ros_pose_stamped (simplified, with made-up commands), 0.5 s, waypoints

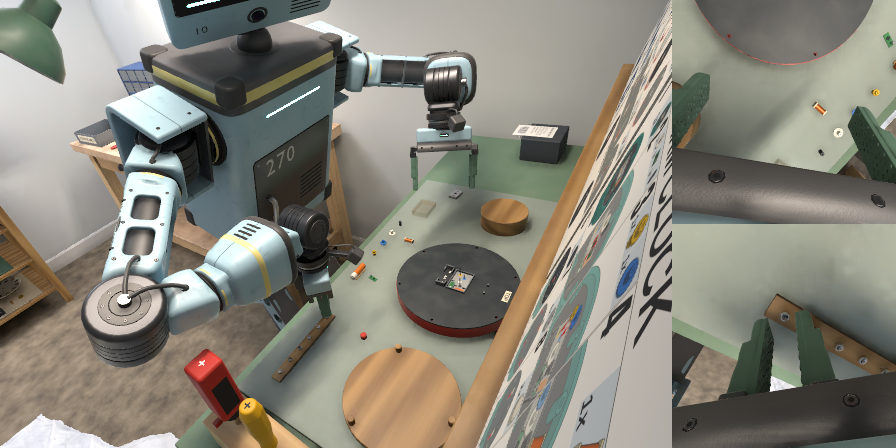R 278 -196 50, -1 0 -100, 70 -71 -1, 19. L 399 130 185, 12 -32 -94, -88 -47 5, 110. Base. Camera 722 -583 651, -56 60 -57, 80 58 -18
right_pose: {position: {x: 0.2781, y: -0.1960, z: 0.0504}, orientation: {x: -0.925, y: -0.381, z: 0.005, w: 0.001}}
right_gripper: {position: 0.0194}
left_pose: {position: {x: 0.3992, y: 0.1298, z: 0.1853}, orientation: {x: 0.846, y: -0.504, z: 0.134, w: 0.110}}
left_gripper: {position: 0.1095}
base: {forward: 0.0000, left: 0.0000, turn_left: 0.000}

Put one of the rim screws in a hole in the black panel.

right_pose: {position: {x: 0.2803, y: -0.1941, z: 0.0281}, orientation: {x: -0.924, y: -0.382, z: 0.004, w: 0.001}}
left_pose: {position: {x: 0.3993, y: 0.1298, z: 0.1852}, orientation: {x: 0.846, y: -0.504, z: 0.134, w: 0.110}}
